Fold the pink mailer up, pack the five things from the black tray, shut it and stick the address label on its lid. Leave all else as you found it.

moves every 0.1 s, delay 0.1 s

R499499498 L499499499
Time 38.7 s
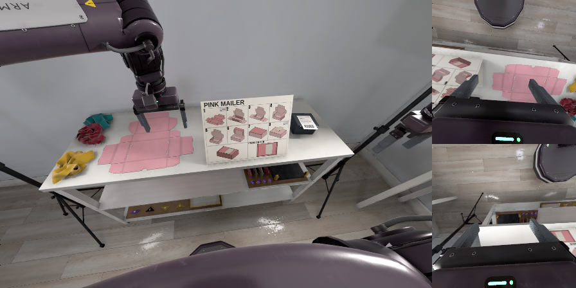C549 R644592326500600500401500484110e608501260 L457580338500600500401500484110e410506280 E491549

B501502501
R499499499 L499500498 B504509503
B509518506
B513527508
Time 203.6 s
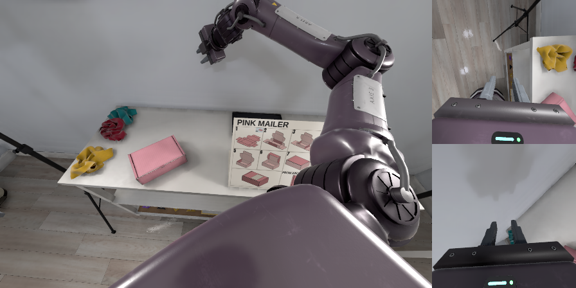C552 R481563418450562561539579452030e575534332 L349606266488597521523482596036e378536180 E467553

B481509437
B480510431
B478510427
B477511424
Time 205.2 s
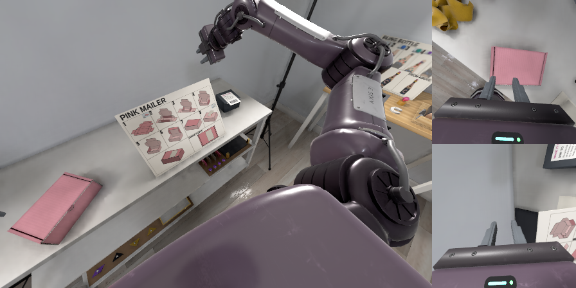C552 R480563418450562561539579452030e574534333 L349606267487597521523482596036e378536182 E467553

hold
hold
hold
R519501501501499501500
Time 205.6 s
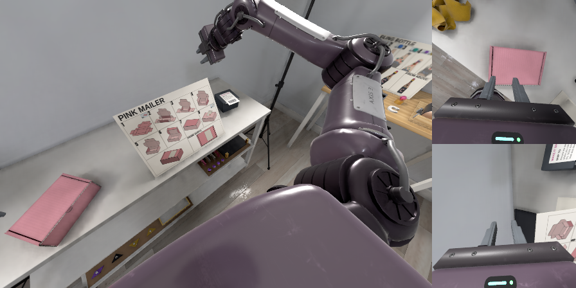C552 R480563418450562561539579452030e575534332 L349606266488597521523482596036e378536181 E467553

R538504503502498502500
R552511505503497502500
R557517506503495503500
R556525506504495504500
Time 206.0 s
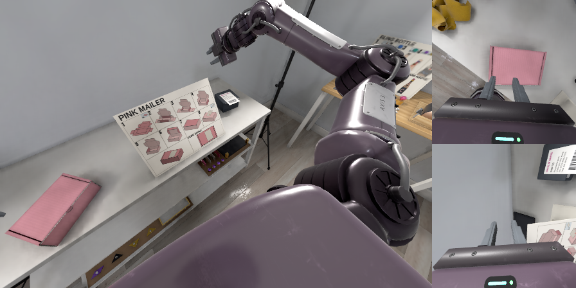C552 R494566420447559561539581456030e585539327 L349606266488597521523482596036e378536181 E467553

R551532505504495504500
R546538505504494504500
R542543504504494505500
R537548503504494505500
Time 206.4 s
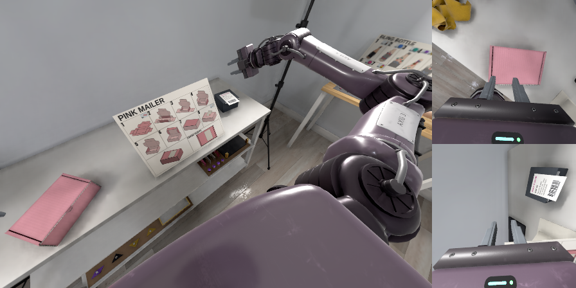C552 R519582423438551559537586464030e600547314 L349606266487597521523482596036e378536181 E467553

R532551502504495504500
R526554502504495504500
R520555501504496504500
R513548500503497503500
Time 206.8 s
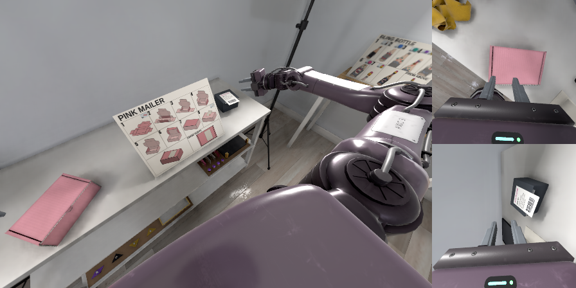C552 R531602424431545557534589471030e601549313 L349606266487597521523482596036e377536181 E467553

R507536499502498502500
R503518498
R501504498
hold
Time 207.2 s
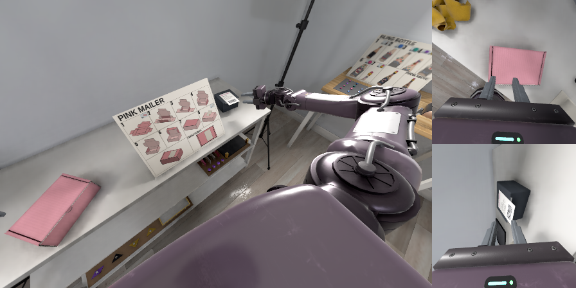C552 R535619424427541555533591475030e597553317 L349606266487597521523483596036e378536181 E467553

R500499499500500500500
hold
R499501501501500501500e495500506
R497511505505500506500e484512514
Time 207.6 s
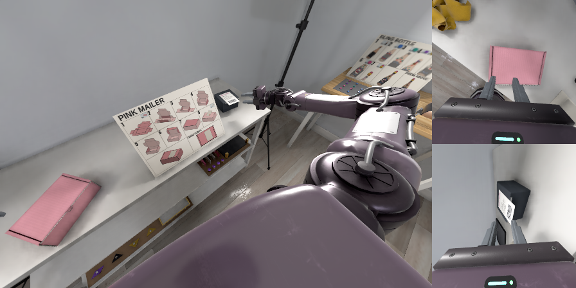C552 R535619424427541555532591475030e597553317 L349606266487597521523482596036e378536181 E467553

R494521509509500511500e471529522
R488525510508500511500
R482518512505499508500
R481512512503500504500
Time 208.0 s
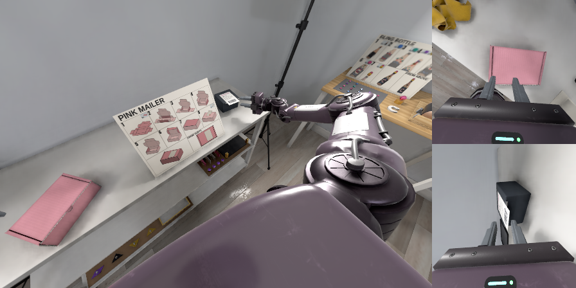C552 R531628429423525558520597485030e583566326 L349606266487597521523483596036e377536181 E467553

R483506510
R489501506
hold
hold
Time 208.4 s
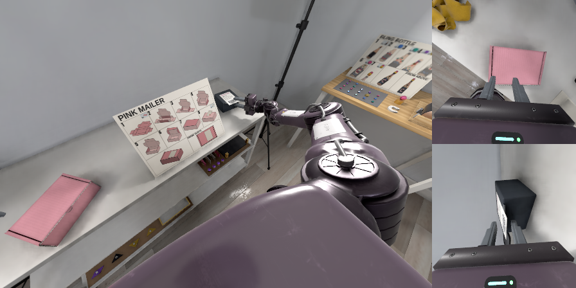C552 R525630433422522559518598487030e578571328 L349606266487597521523482596036e378536181 E467553

hold
hold
R500499499500500500470
hold
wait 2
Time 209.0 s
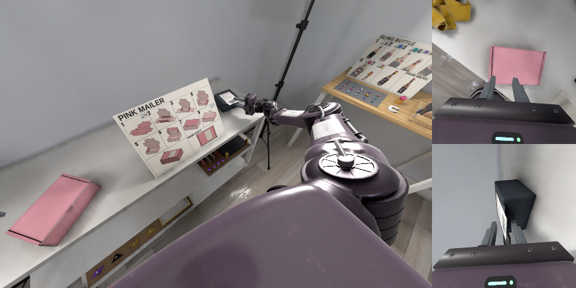C552 R525630433422522559518598487030e578571328 L349606266487597521523482596036e378536181 E467553

hold
hold
R500499499
R500493499
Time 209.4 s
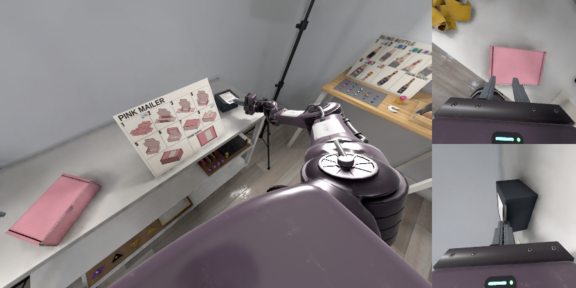C552 R525630434422521559517598487001e578571328 L349606266487597521523482596036e378536181 E467553

R500483499
R501472498
R501470497
R501480498
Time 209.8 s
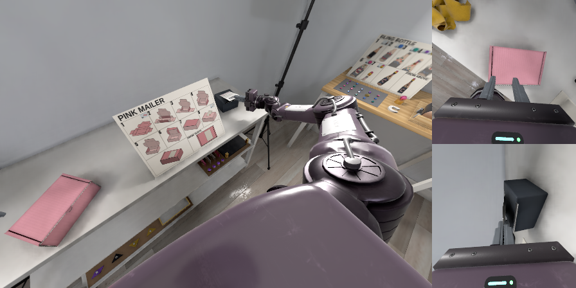C552 R525622433422522559517598486000e582565327 L349606266487597521523483596036e378536181 E467553

R500493499
hold
hold
R500498499
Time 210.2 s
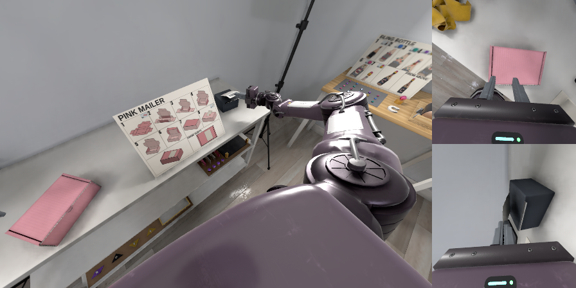C552 R525619433422522559518597486000e585561326 L349606266487597521523482596036e378536181 E467553

hold
E508500
E532500
E565500
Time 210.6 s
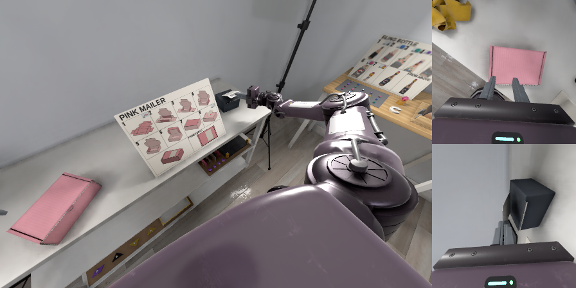C552 R529618433423522560517598486000e587561325 L350606269488597521525482595036e377536183 E468553

E596500
E614500
E616500
E599500
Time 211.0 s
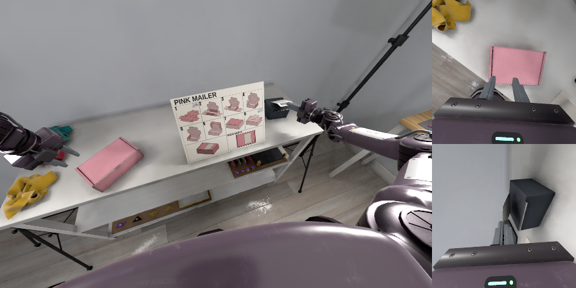C552 R605619404453522586511598480000e616561282 L376606324497597524561482578036e367536235 E492553

E567500
hold
hold
hold
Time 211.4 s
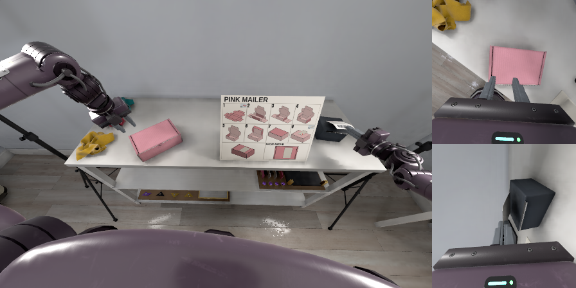C552 R650619366480522595505598478000e625561246 L408606355504597524580482557036e373536272 E508553

hold
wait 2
R498480505501499500500
R497460512502498500500
R493446516502497500500
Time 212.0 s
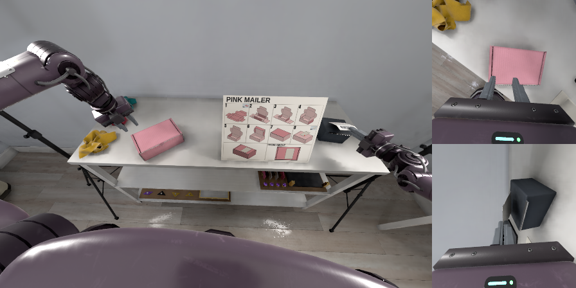C552 R651616366480522596504598479000e625560245 L409606356504597524581482556036e374536273 E509553

R488440517502496500500
R482437516503495500500e503479498
R475439515504495500500e501482499
R467443514504495500500e501485499
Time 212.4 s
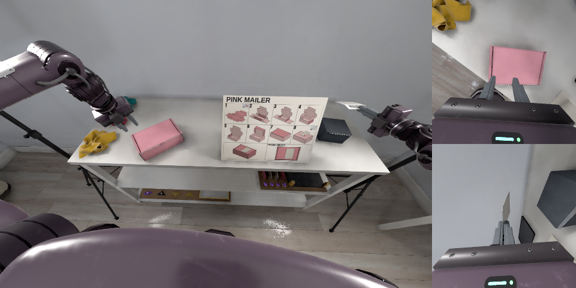C552 R646591373475518595505598483000e627551242 L409606356504597524581482556036e374536273 E509553

R459447511503495500500e502487498
R452453508504495500500e500489497
R446459505504494500500
R441467502504494500500
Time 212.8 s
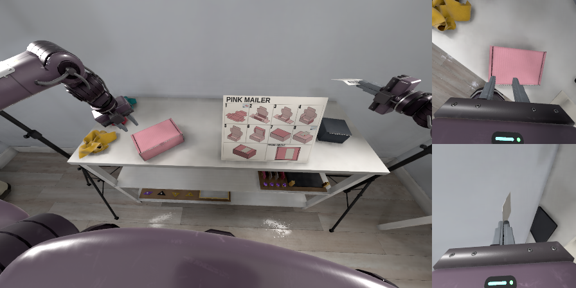C552 R629568379468512594506599489000e628545240 L409606356504597524581482556036e374536273 E509553

R438473500504494500500
R436479499503494500500
R435483497503493500500
R433488495503493500500
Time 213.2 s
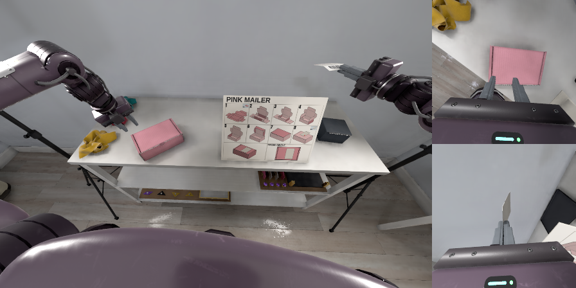C552 R602556380459508591507600495000e628544239 L409606356504597524581482556036e374536273 E509553

R433493494503493500500e497496514
R433497493503493500500e496493517
R434500493502493499500
R434503492501493499500
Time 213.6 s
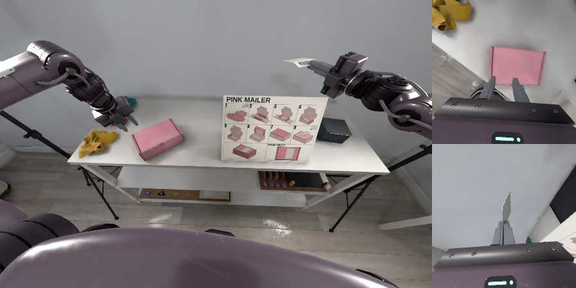C552 R573552378450504586508600500000e627542244 L409606356504597524581482556036e374536273 E509553

R434506491501494500500
R434508491501494500500
R435511491501493500500e487499533
R435513490500493500500e484498535
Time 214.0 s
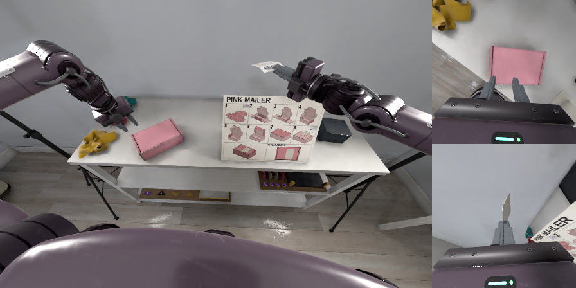C552 R540556374441503580508600502000e622542258 L409606356504597524581482556036e374536273 E509553

R436515490500493499500e481500536
R437518490499494499500
R438520490499494500500
R439521490499494500500
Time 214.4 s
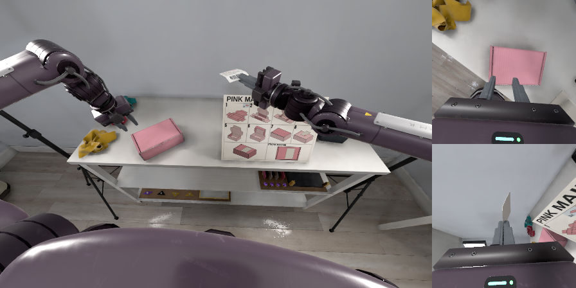C552 R515562371434504575509600502000e616541269 L409605356504597524581482556036e374536273 E509553

R440524490498494500500e466509537
R440525490498494500500e464510536
R441528491498494500500e461516532
R443530492498494500500e457520530
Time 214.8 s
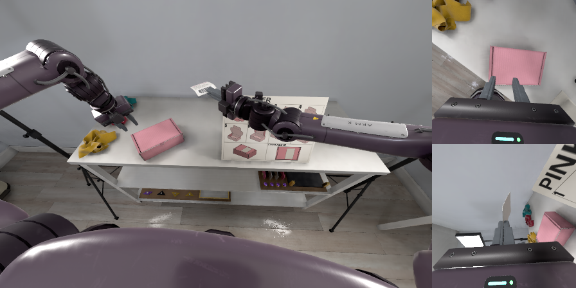C552 R487573367427506568509600501000e602547285 L409606356504597524581482556036e374536273 E509553

R444533492498495500500e456523525
R446534493498495501500e454524521
R448537493498495500500
R450540495498495500500
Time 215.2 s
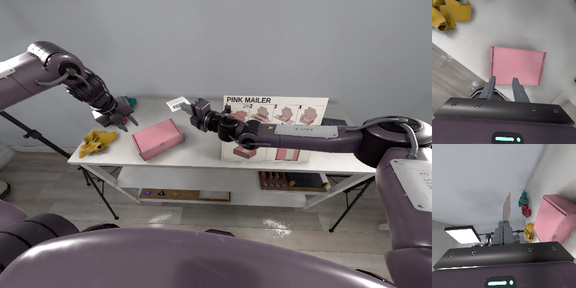C552 R462588364422508562509600498000e584556296 L409606356504597524581482556036e374536273 E509553

R453544497498496500500
R458547499498496500500e450531501
R464549501498497500500e451530496
R477543502499498500500
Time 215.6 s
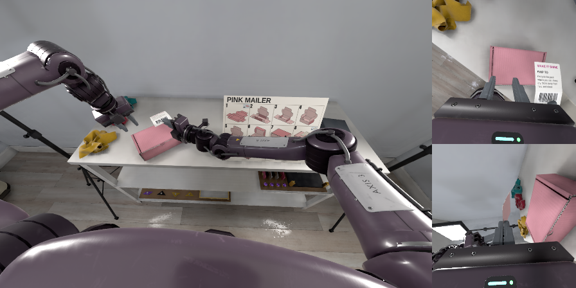C552 R440607363417510556509600496000e562569299 L409606356504597524581482556036e375536273 E509553

R489534502
R498519502
R501506500
hold
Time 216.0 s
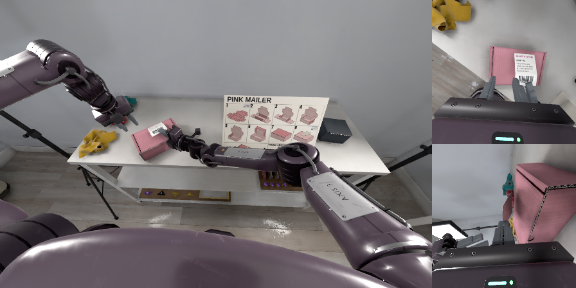C552 R433621364416510554509599495000e551578295 L410606356505597524581482556036e375536273 E509553

hold
hold
hold
R502499499
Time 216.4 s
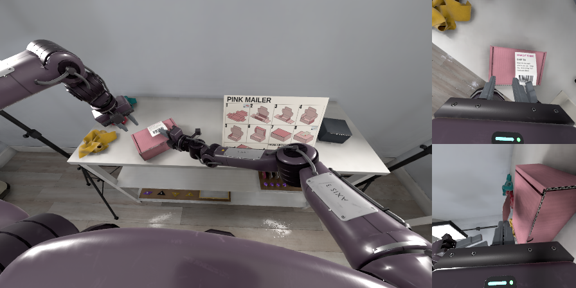C552 R433621365416510554509599495000e550578296 L410606356505597524581482556036e375536273 E509553

R503499499
hold
hold
hold
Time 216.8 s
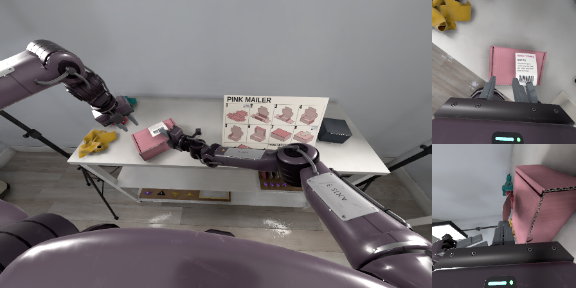C552 R433621365417510554509599495000e551578296 L410606356505597524581482556036e375536273 E509553

R502504498500501500500 L507508512497500501500
R504510498 L514518526494500503500
R505514500 L520526537491501504500
R505512500500501501500 L522529542490501504500
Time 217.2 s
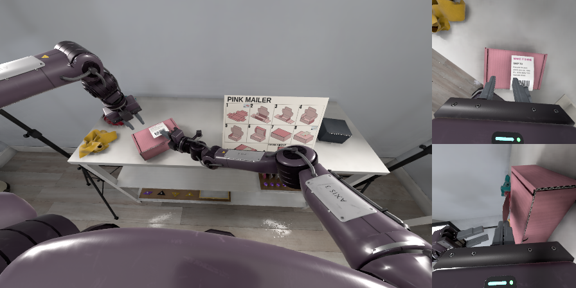C552 R434626365417511555509599495000e550581295 L414613366501599515581490557036e385530289 E509553

R502506498 L521529539491500504500
L517527531493500503500
L510526517
L503524505
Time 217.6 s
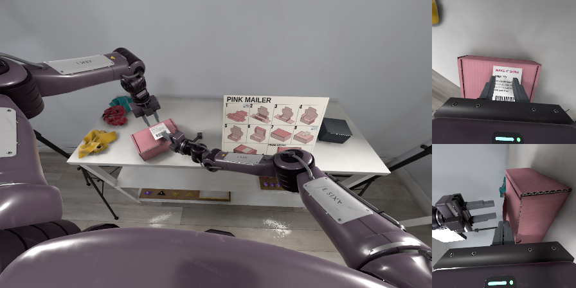C553 R434627364417510555508600494000e549582293 L421626379497600504582500557036e405533307 E509553

R499499499 L499518499501500500500
R499499500 L500511499
R500499501 L501508499
R501499501 L501506499
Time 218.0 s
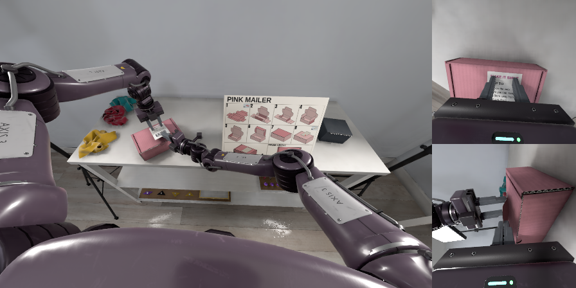C552 R434627365417510555508599494000e549582293 L421633380497600504582500557036e406537308 E509553

L501504498
hold
hold
R501499500500500499514
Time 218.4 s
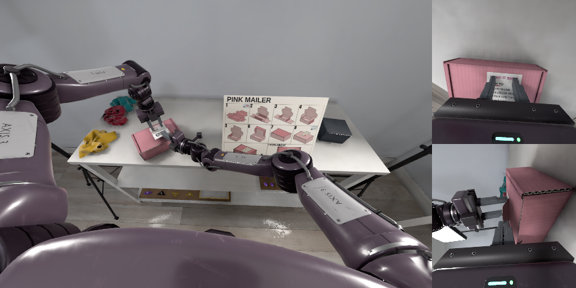C552 R434627365417510555508600494000e548583294 L421633380497600505582499557036e406537309 E509553

hold
hold
hold
hold
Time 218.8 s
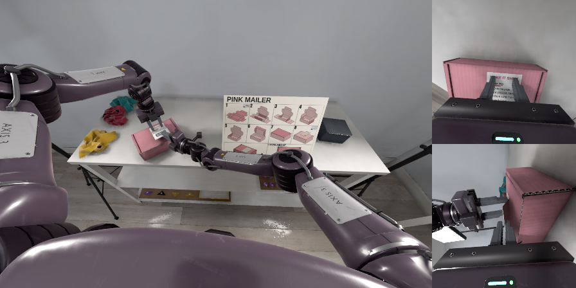C552 R434627365417511555509599494013e548582294 L421633380497600505582499558036e406537309 E509553

R501499499 L500503498
R507498495
R518497487
R527491481e533490505
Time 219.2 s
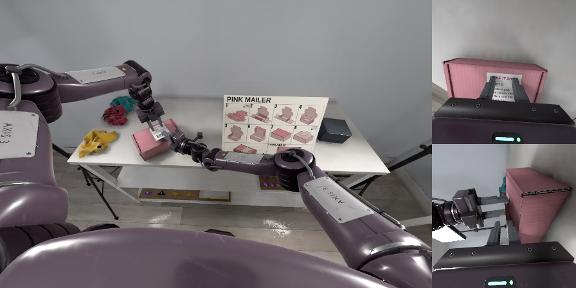C552 R436627364417511555509599494015e550582294 L422633380497600504582500557036e407537309 E509553

R532481478e540482506
R530474478e539480504 L499500498
R526473480e536481501 L499496498
R518479485e524486500 L502492493
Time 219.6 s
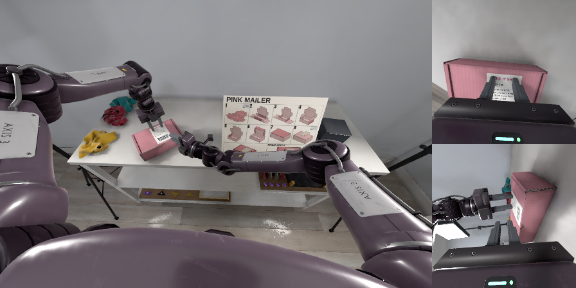C552 R448619355418511556509599494014e566576296 L421633380497600504582500557036e406537309 E509553

R508489492e510494500 L509490485
R502496497e501499500 L513494480
Re498501500 L512500482e493504496
L509506487
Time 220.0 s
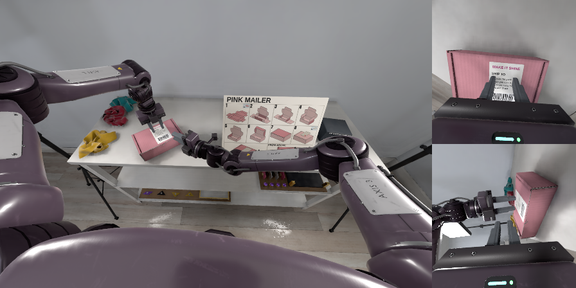C552 R452615353417511555509599494014e573572296 L425631374497600505582500557036e401536305 E509553

L505510493
L502508497
hold
L501500498
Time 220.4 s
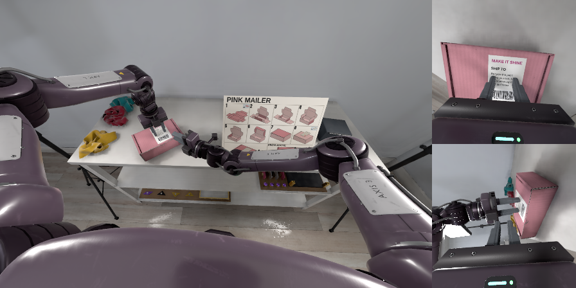C552 R452615353417511555509599494014e573572296 L426634372497600505582500558036e400537305 E509553

L501496498
L504492493
L509490486
L513494482
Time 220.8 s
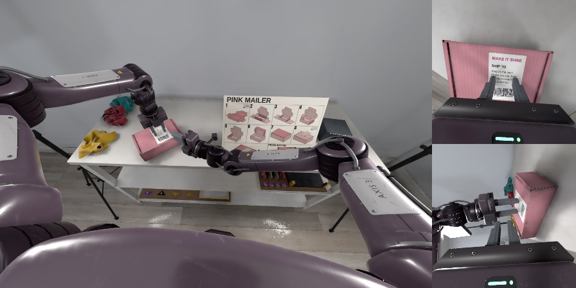C553 R452616352417511555509599494014e573572295 L428632370497600504582500557036e400537304 E509553

R501499498 L512501482
L509506487
L505509494
L502508498
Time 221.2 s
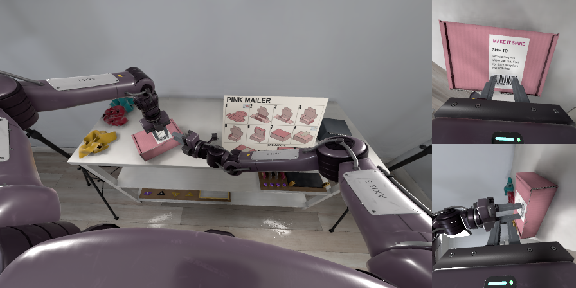C552 R452616353417511555509599494014e573572296 L432634364497600505582500557036e397537303 E509553

hold
L500494498
L498479497
L489465495503500499500
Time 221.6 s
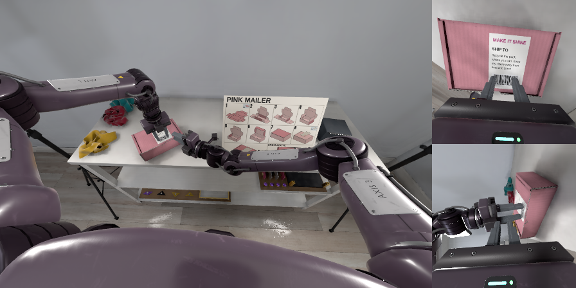C552 R452616353417511555509599494014e573572295 L432632364497600504582500557036e397537302 E509553

L475460488507500498500e470489469
L464461483509499497500e462494457
L461463482510499496500
L466468485509500497500
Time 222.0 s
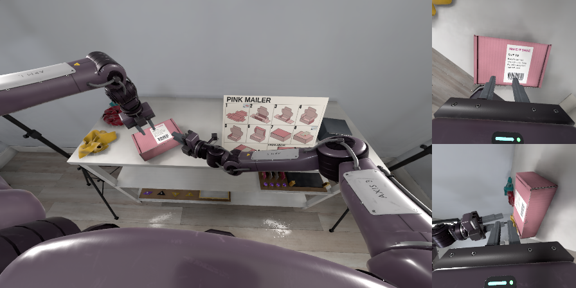C552 R452615352417511555509599494014e573572296 L420615359501599515581491558036e384533289 E509553

L474474488507500498500
L484483492504500499500
L493493496
L500498499500500500500
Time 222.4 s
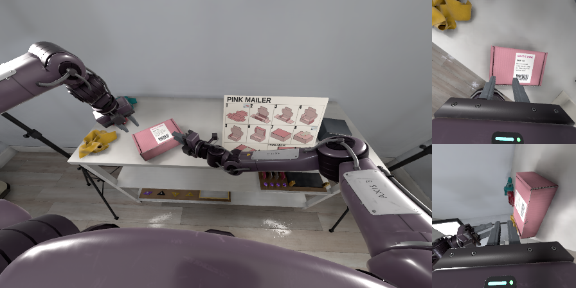C552 R452615353417511555509599494014e574572296 L410606355504597525581483556036e374538273 E509553

hold
hold
L500499498
hold
R500499498
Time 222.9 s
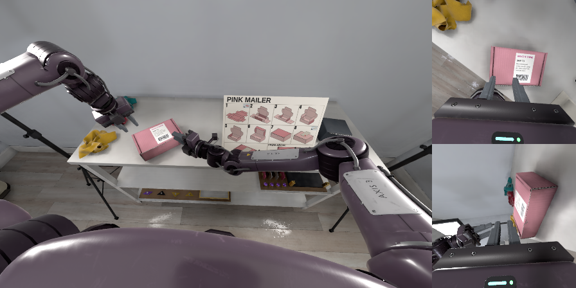C552 R452615353417511555509599494014e574572296 L409606355504597524581483556036e374538273 E509553

hold
hold
hold
hold
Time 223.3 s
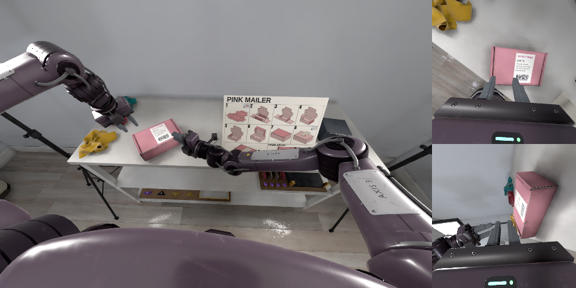C552 R452615352417511555509599494014e574572296 L409606355504597524581483556036e374538273 E509553

hold
hold
hold
hold
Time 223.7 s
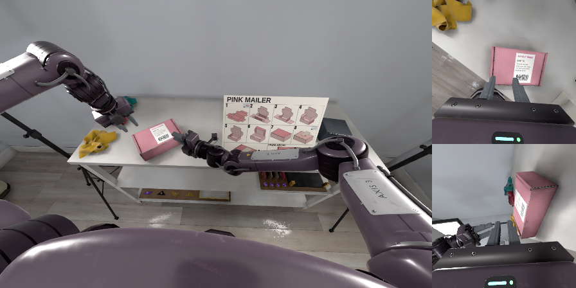C552 R452615352417511555509599494014e574572296 L409606355504597524581483556036e374538273 E509553

done
